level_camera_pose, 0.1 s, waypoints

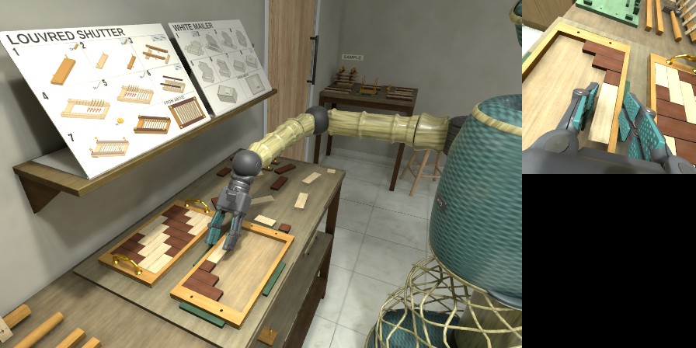R -110 574 673, -31 74 -59, -89 -1 45, 45. Camera 634, 0 47 88, 100 0 0
R472644418469574441411499545045

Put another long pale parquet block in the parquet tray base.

R473641423469574441411499545045
